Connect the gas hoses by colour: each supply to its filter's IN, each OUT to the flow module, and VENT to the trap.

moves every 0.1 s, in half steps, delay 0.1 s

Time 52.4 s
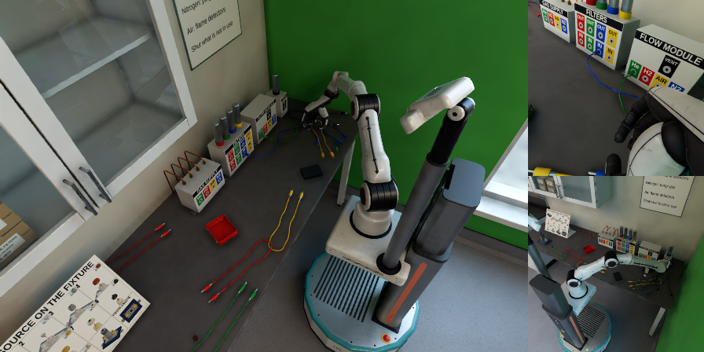C547 R551782591502593463401505509009t524545654i525588657m509562605r486557594l470556585e588697517

R535558515500474512500
R516556504500488504500
R505534498498496499500
R502510497
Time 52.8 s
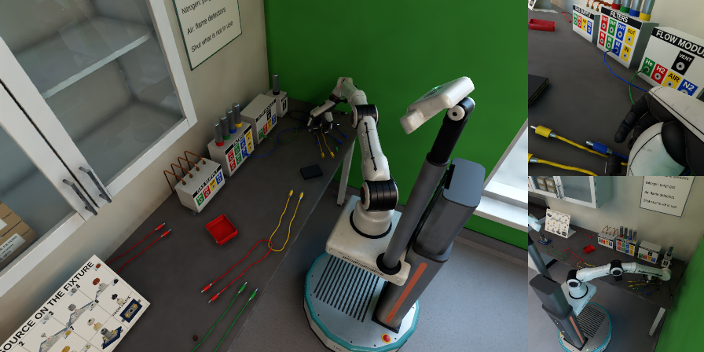C547 R556792594500593463400499497009t524545654i525588657m509562605r486557594l470556585e591710522

hold
hold
R501498498
hold
R496502491
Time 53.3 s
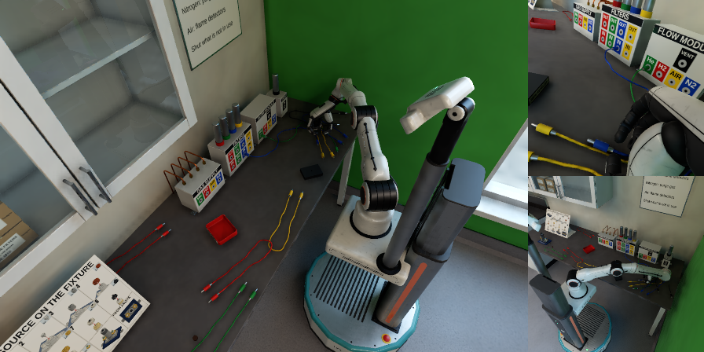C547 R556793594501593463400500496009t524545654i525589657m509562605r486557594l470556585e590712523

R487510479
R482520471
R484530475
R488534484500502500500
